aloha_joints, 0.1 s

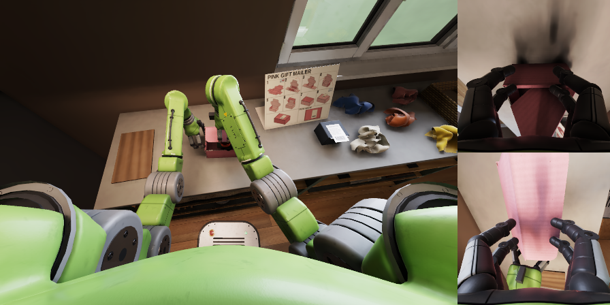R joints -30 -6 82 47 116 144 -31, 513 19 209, 23 1 -97, -97 -2 -23, 56, tips 19 -36 147, 18 36 147, -18 36 147, -18 -36 147. L joints 0 -1 60 51 67 -140 -121, 543 143 94, 1 -21 -98, 100 0 1, 60, tips 19 38 146, 18 -38 147, -18 -39 146, -18 37 146. Torso joints 706. Base. Head 0 60. Camera 99 1 736, 50 0 -87, 0 -100 0
[-0.006, -0.018, 1.051, 0.890, 1.162, -2.444, -2.116, 0.48, 0.019, 0.038, 0.146, 0.018, -0.038, 0.147, -0.018, -0.039, 0.146, -0.018, 0.037, 0.146, -0.522, -0.098, 1.426, 0.814, 2.029, 2.513, -0.544, 0.44, 0.019, -0.036, 0.147, 0.018, 0.036, 0.147, -0.018, 0.036, 0.147, -0.018, -0.036, 0.147, 0.706, 0.000, 0.000, 0.000, 0.002, 1.049]

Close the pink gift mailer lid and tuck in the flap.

[-0.015, -0.019, 1.024, 0.897, 1.131, -2.428, -2.131, 0.48, 0.019, 0.038, 0.146, 0.018, -0.038, 0.147, -0.018, -0.048, 0.148, -0.018, 0.035, 0.147, -0.566, -0.236, 1.326, 1.069, 2.089, 2.321, -0.390, 0.45, 0.019, -0.036, 0.147, 0.018, 0.037, 0.147, -0.018, 0.036, 0.147, -0.018, -0.037, 0.147, 0.706, 0.000, 0.000, 0.000, 0.002, 1.049]
